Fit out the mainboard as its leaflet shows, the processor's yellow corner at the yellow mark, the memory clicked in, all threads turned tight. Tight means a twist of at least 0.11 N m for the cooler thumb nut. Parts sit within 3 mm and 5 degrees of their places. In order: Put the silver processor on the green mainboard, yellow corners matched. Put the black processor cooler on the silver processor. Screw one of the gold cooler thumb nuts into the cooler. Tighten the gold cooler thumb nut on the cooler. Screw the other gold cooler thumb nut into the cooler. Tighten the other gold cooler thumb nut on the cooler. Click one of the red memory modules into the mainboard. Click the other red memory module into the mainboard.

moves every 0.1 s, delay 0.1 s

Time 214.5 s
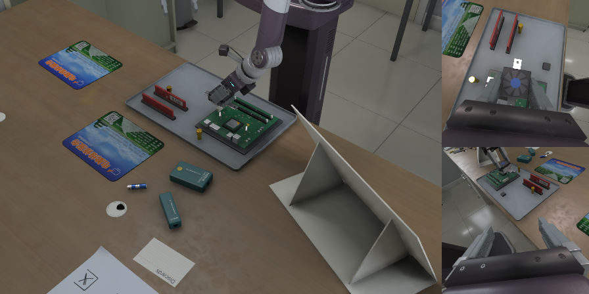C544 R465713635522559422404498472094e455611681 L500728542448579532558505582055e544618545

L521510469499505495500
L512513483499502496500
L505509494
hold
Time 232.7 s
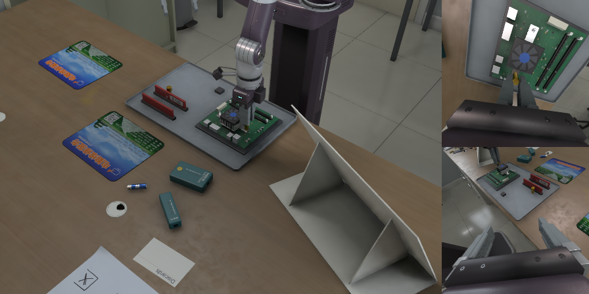C544 R465713635522559422404498472094e455611681 L519734520500600500559500581014e540617549

L501499500501560500500
L501499500500561500500
L501499500500561500500
Re501500500 L501499500500561500500e498499497
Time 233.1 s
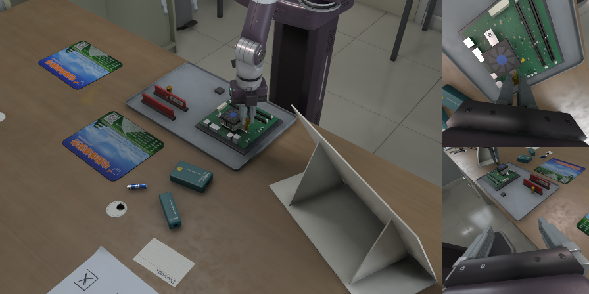C544 R465713635522559422404498472094e455611681 L519734520500600501600500505014e540618549

L501499500500560500500
L501499500500560500500
L501499500500561500500
L501499500500561500500
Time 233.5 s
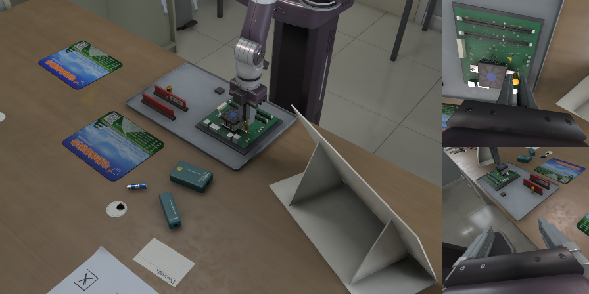C544 R465713635522559422404498472094e455611681 L519734520500600501575500434014e540617549

L501499500500561500500
L501499500500560500500
L501499500500560500500
L501499500500561500500
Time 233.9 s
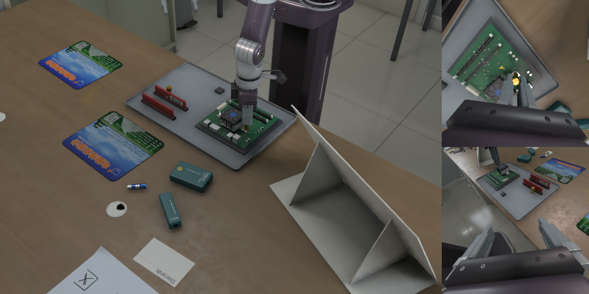C544 R465713635522559422404498472094e455611681 L519734520501600500496500400014e540617549

L501499500500561500500
L501499500500560500500
L501499500500560500500
L500499500500560500500
